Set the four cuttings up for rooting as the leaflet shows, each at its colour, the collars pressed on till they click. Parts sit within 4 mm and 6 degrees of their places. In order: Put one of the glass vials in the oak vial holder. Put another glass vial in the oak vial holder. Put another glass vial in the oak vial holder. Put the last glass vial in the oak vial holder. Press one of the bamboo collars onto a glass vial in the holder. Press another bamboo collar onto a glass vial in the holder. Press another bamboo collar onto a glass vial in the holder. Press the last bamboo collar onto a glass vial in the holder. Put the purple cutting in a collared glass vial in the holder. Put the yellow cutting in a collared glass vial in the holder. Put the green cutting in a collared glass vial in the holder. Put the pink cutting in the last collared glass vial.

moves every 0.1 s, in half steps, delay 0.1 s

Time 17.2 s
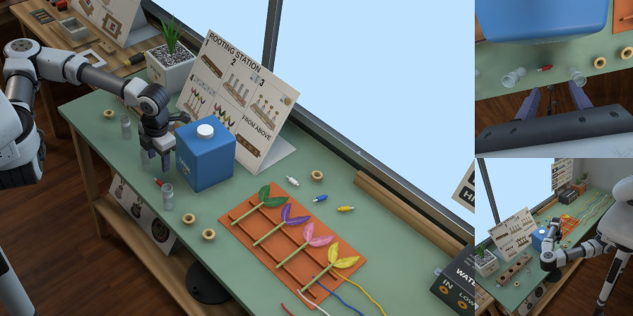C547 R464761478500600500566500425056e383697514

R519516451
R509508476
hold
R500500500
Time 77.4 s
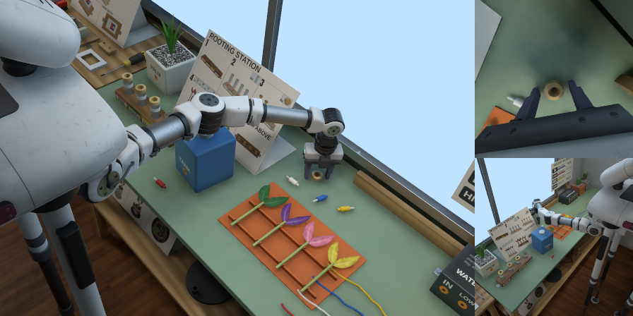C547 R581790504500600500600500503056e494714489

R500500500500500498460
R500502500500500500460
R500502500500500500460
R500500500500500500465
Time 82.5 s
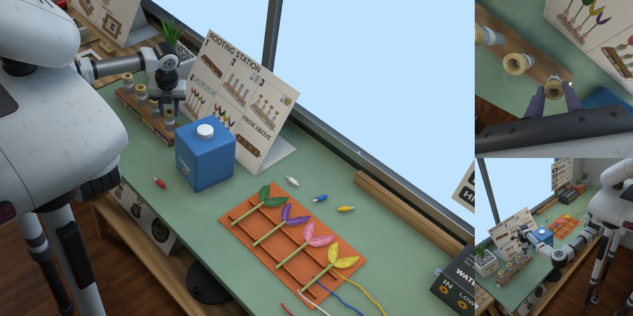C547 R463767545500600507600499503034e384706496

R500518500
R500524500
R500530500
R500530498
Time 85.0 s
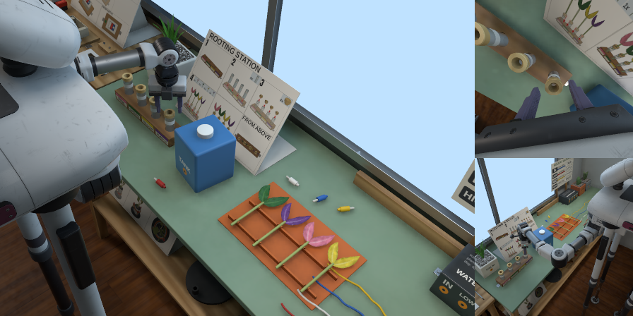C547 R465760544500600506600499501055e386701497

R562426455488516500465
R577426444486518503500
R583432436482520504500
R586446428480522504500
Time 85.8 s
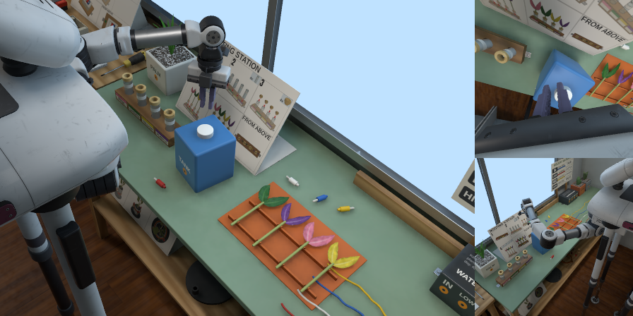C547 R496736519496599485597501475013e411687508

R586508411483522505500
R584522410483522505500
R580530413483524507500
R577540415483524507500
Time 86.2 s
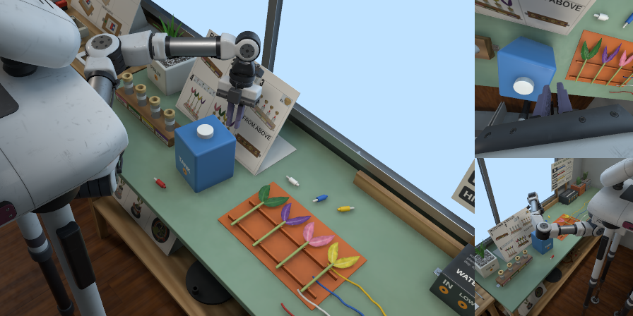C547 R517739497486595473590500456013e438691512

R575550418483522507500
R573556418485522509500
R569560419485522509500
R568562421485522509500
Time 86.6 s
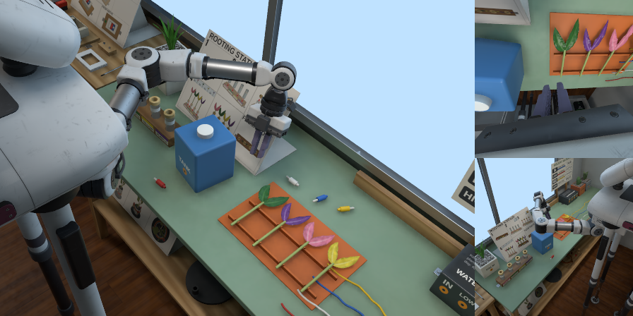C547 R533750479474590465581500441013e461700508

R566562424488520511500
R561560429490520510500
R551556437491518508500
R538542454493512505500
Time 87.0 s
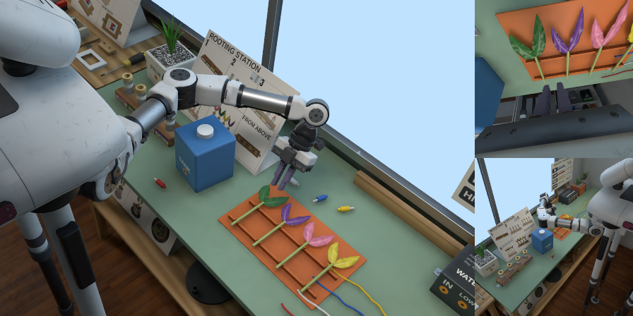C547 R547763463461584462571500429013e483709498

R525528471495508503500
R511514485
R503504495
hold
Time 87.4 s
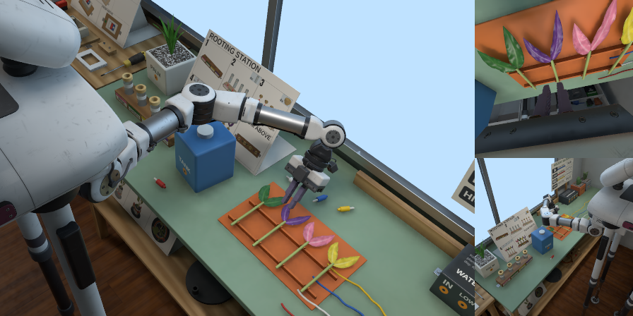C547 R552768457457581461567500426013e488711494

hold
R502516500
R504536499
R501554494
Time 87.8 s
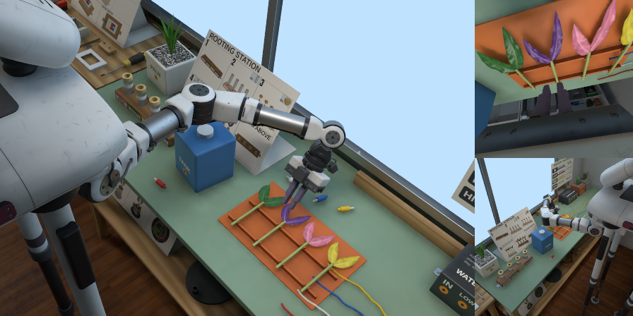C547 R552771457457582461567500426013e488713494

R498560490
R491552487
R487538488
R488526490
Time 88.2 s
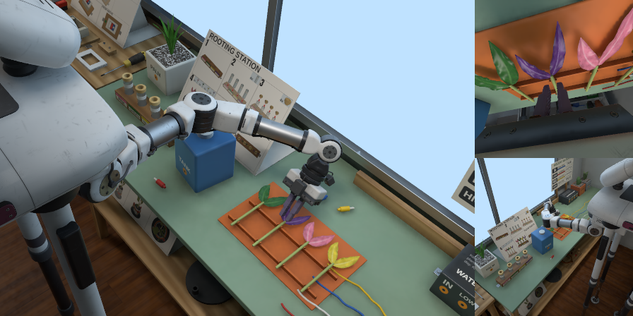C547 R551782455457582461567500426013e488719493

R491518494502500500486
R495510497
R498504498500500500500
hold
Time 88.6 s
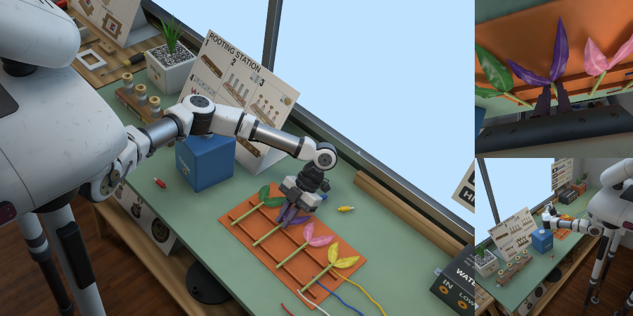C547 R549785453457582462567500426013e487720493

hold
hold
hold
R500478500
R496454501502500498500
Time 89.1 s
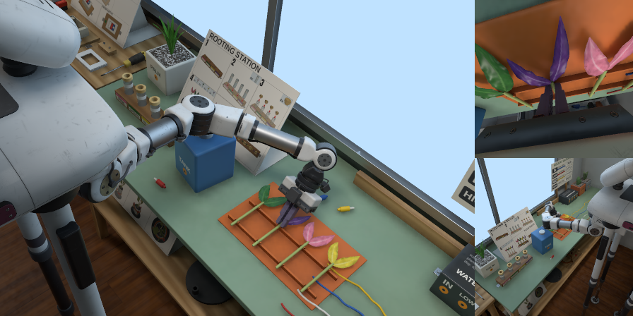C547 R549784453457582462567500426006e487719493

R484432509508500490500e473454530
R465420517515502483500e448440545
R446410527522502475500e421428554
R435404533528504468500
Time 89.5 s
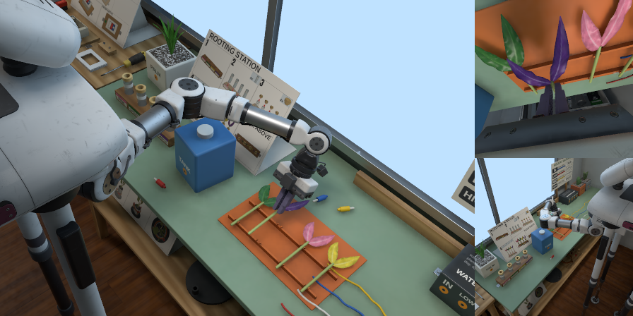C547 R542767457468590472566500425006e475707502

R430402538532504465500
R430404538529504464500
R434408536528506466500
R440418535527506470500
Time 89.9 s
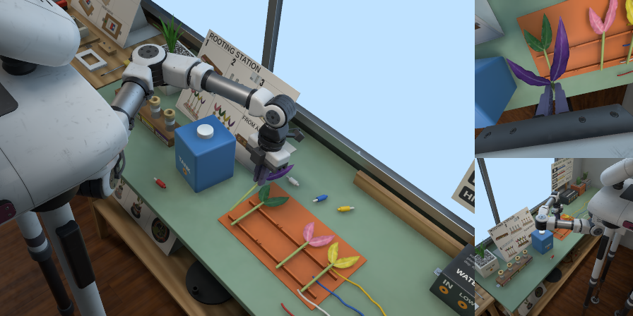C547 R529749464491599492564499423006e457693509

R454438527520504478500
R471458518511502485500
R487480509507500493500
R496494503502500498500
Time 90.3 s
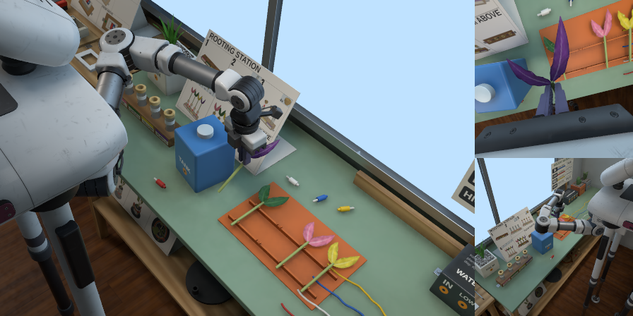C547 R520736469507600506562500421006e438683511

hold
hold
B498502500
B492509500
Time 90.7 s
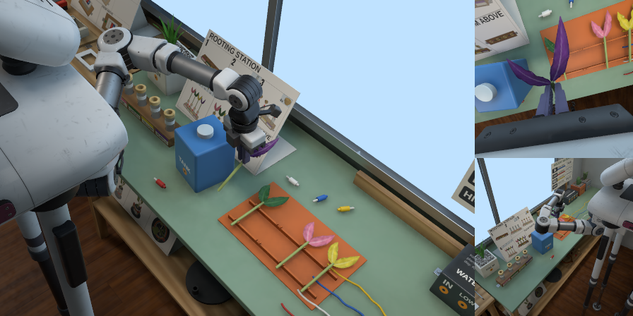C547 R520736469507600505562500421006e437683511

B484517500
B477525501
B471531501
B468535501
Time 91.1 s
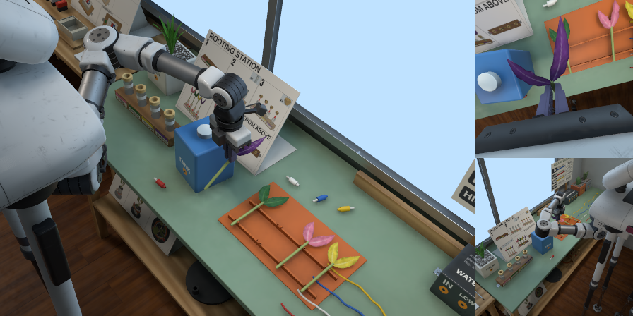C547 R506736470507600505562500422006e424683512

B467537501
B468535501
B471531501
B477524501
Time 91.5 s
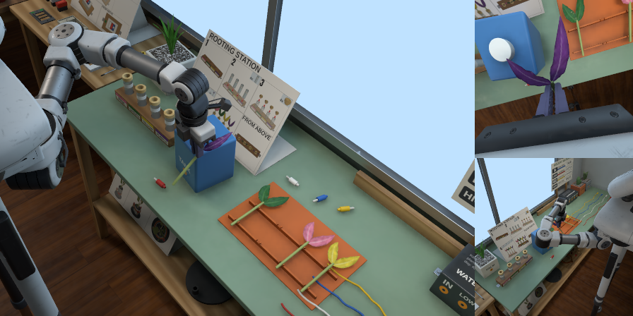C547 R485736473507600505562500422006e403684514

B485517500
B493508500
hold
hold
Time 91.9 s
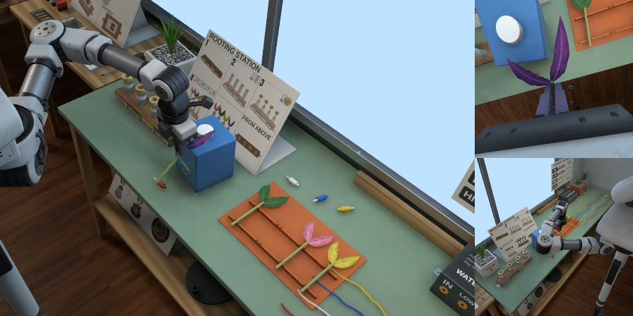C547 R479736474507600505562500422006e396684515

hold
hold
hold
hold
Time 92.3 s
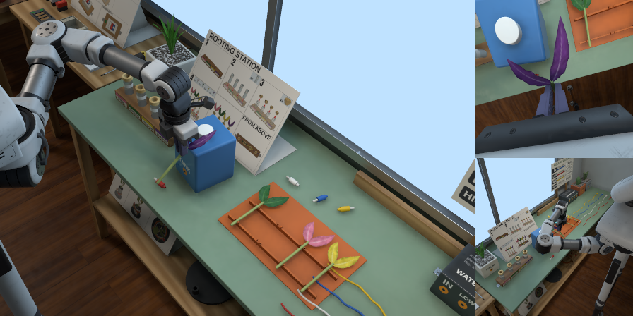C547 R479736474507600505562500422006e397683515

R490498520505502493500
R476496545511502485500
R462492575518504476500
R452490597524506469500
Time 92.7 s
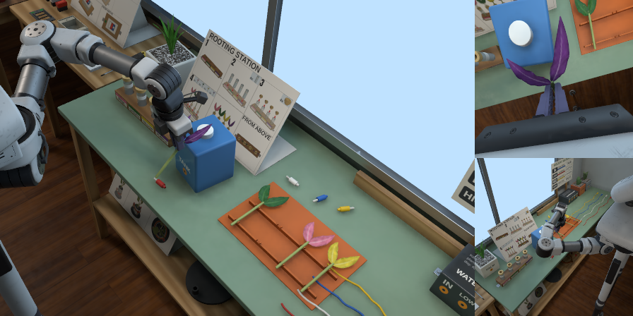C547 R475735483517598513561500421006e383685514

R445488611527506464500
R442488618527506462500
R442488620529506460500
R442488620530504457500
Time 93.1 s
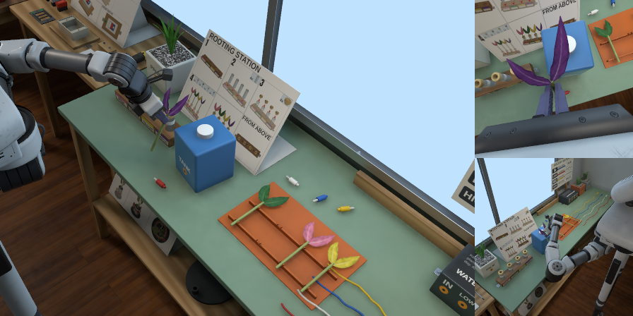C547 R462733508545584530557500418006e347697503

R443488613528504458500e378604400
R447490600525504462500e407602402
R460492575521502471500
R473496550513502481500
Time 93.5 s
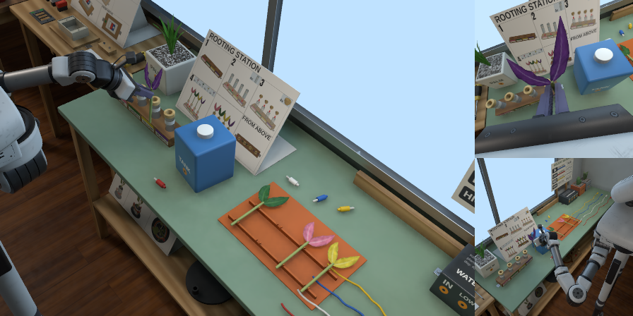C547 R451730529566562543554500416006e327717483

R487498525506500491500
hold
hold
hold
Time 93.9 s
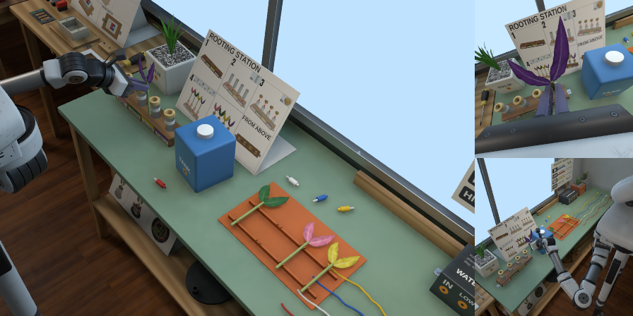C547 R449730532568557545554500416006e326720480

hold
R502502500
hold
R502500500
hold
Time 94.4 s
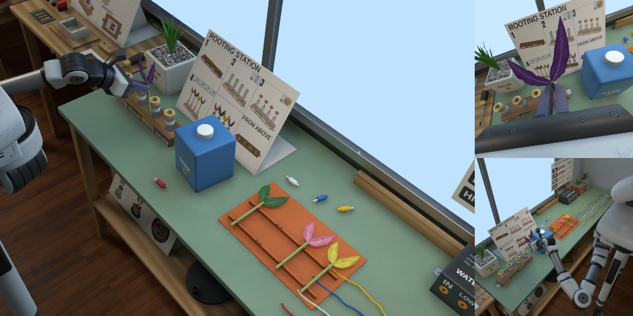C547 R450730532568558545554500416006e326720480

hold
hold
R515502511
R529502525
R546504538
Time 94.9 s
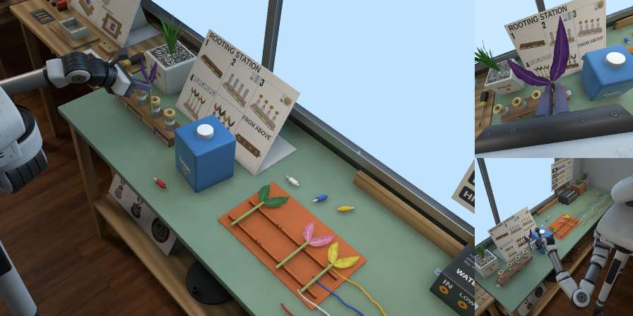C547 R453730535568558544554500416006e329719484

R554506546
R547516540500500498500e544512538
R532524528e531522520
R517526515
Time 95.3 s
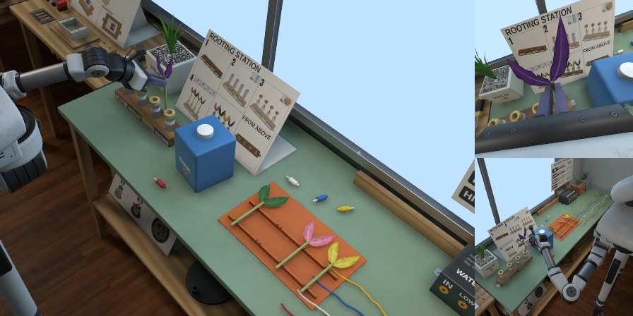C547 R462734543569558544554500416006e337721492

R505526505
R500526500
R500528500
R500538500
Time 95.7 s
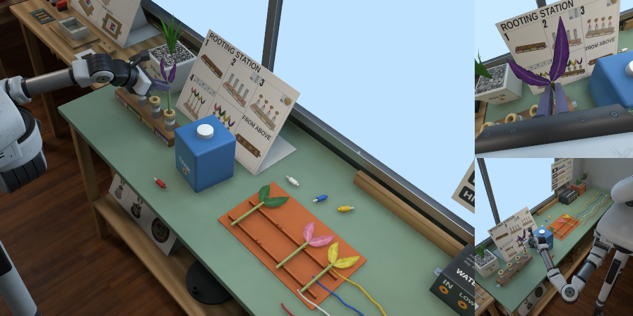C547 R463738544569557544554500416006e338723492

R498550500
R498560500
R500562500
R500554500
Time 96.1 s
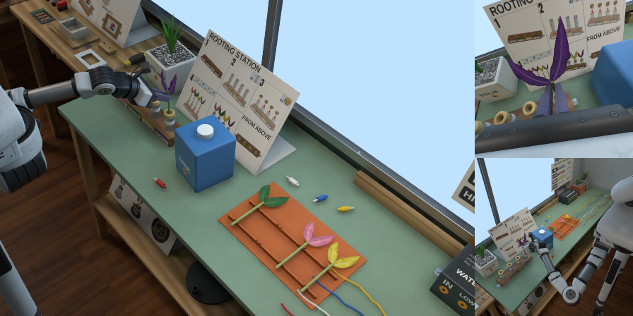C547 R463752544569557544554500416006e338731488

R500540500
R498520500e498500498
hold
R500500500
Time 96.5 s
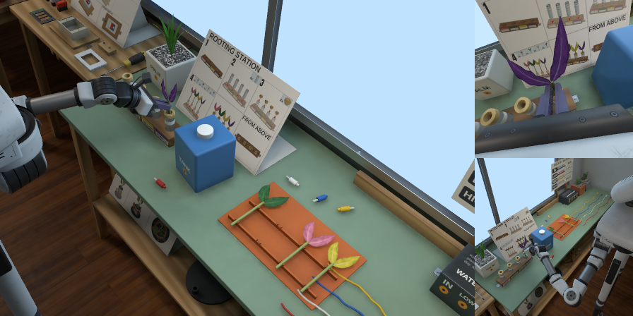C547 R463757544569557544554500416006e338732487

hold
R500502500
R500510500
R500518500
R500518502
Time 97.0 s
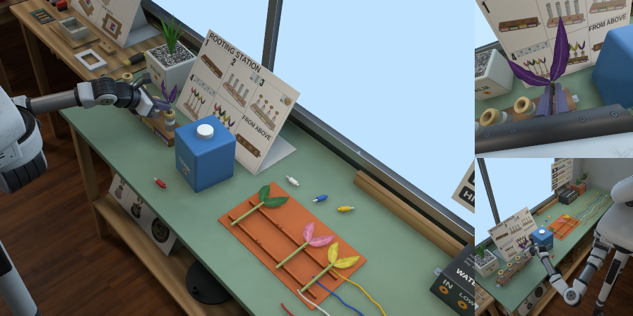C547 R463758544569557544554500416006e338734487

R500514500500500500510
R500508500500500500507
hold
hold
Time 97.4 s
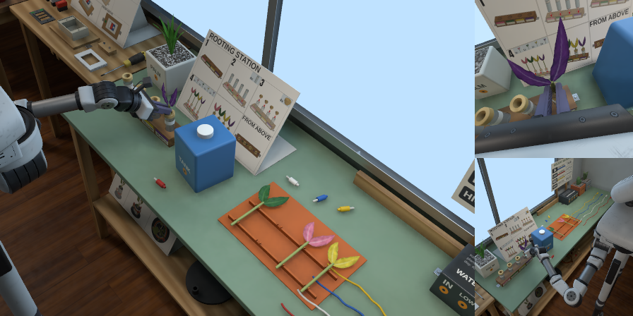C547 R463761544569557544554500416016e338735486

R498500498
R484498491e482480493
R472496481e467462488
R474486471497500505500e472460493
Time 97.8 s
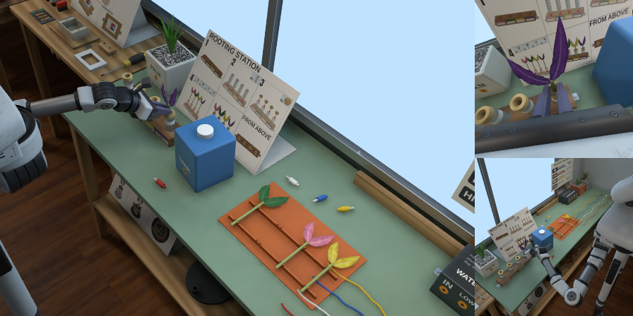C547 R461761543569557544554500416013e334731485

R487474464494498509500e487466505
R506454450489496516500e513446534
R526434436485496525500e540422566
R540426427480494531500
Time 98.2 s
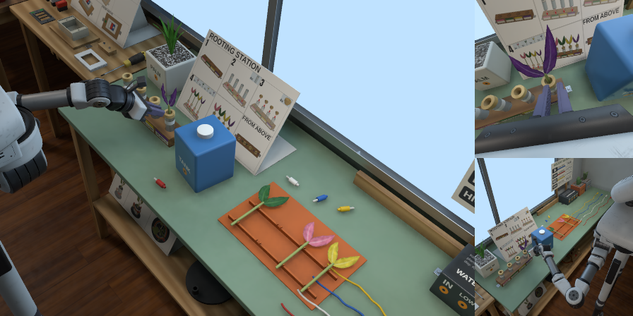C547 R460753533562566542556500417013e336719492

R547426421478494533500
R556436413476494533500
R565450405476494533500
R570464400476496533500
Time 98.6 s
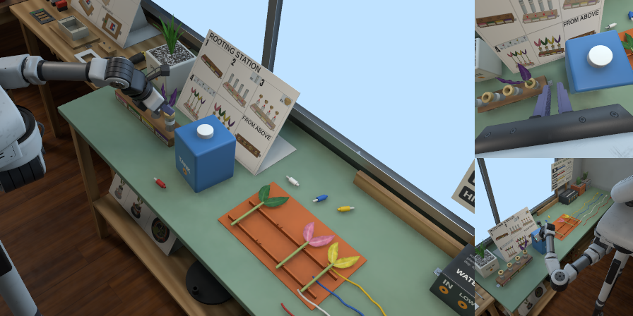C547 R469740518545583533559500420013e353702506

R572476400476496531500
R567486407479496527500e645462522
R561494416482498524500e625480512
R547498438485500517500
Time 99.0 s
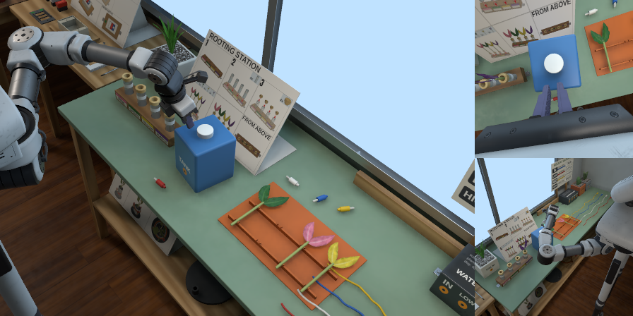C547 R484734497523595519562500422013e385688515

R531500459490500510500
R514502479
hold
R500500500500500500500
